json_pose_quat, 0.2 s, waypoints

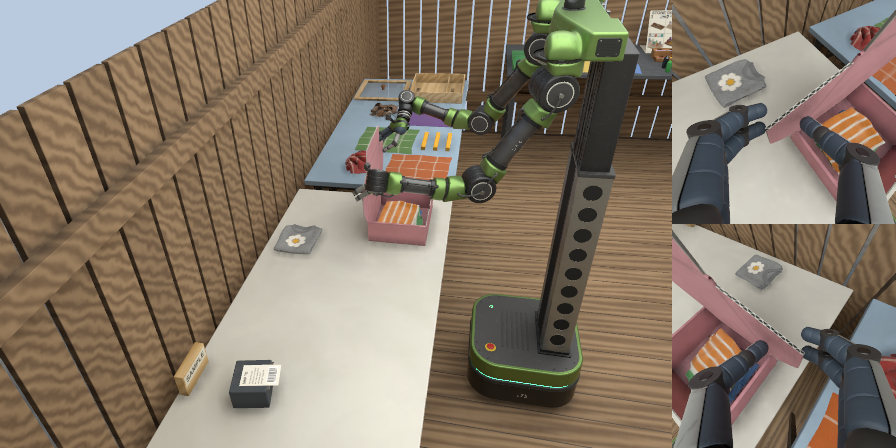R 690 -195 266, 58 47 -67, 63 -78 0, 36, tips 0 -26 144, 12 27 146, -12 26 146. L 690 196 267, 57 -48 -67, -63 -77 1, 36, tips 0 26 144, 12 -27 146, -12 -27 146. Base. Camera 305 1863 1299, 24 -79 -56, -97 -24 -7
{"right": {"position": [0.690, -0.195, 0.266], "rotation": [0.136, -0.861, -0.306, -0.383], "gripper": 0.036, "thumb": [0.000, -0.026, 0.144], "index": [0.012, 0.027, 0.146], "middle": [-0.012, 0.026, 0.146]}, "left": {"position": [0.690, 0.196, 0.267], "rotation": [0.141, 0.861, -0.306, 0.382], "gripper": 0.036, "thumb": [0.000, 0.026, 0.144], "index": [0.012, -0.027, 0.146], "middle": [-0.012, -0.027, 0.146]}, "base": [0.000, 0.000, 0.000]}

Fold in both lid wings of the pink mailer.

{"right": {"position": [0.695, -0.189, 0.260], "rotation": [0.139, -0.859, -0.312, -0.382], "gripper": 0.040, "thumb": [0.000, -0.029, 0.145], "index": [0.012, 0.029, 0.147], "middle": [-0.012, 0.029, 0.146]}, "left": {"position": [0.695, 0.190, 0.259], "rotation": [0.145, 0.858, -0.313, 0.380], "gripper": 0.038, "thumb": [0.000, 0.029, 0.145], "index": [0.012, -0.028, 0.147], "middle": [-0.012, -0.028, 0.147]}}
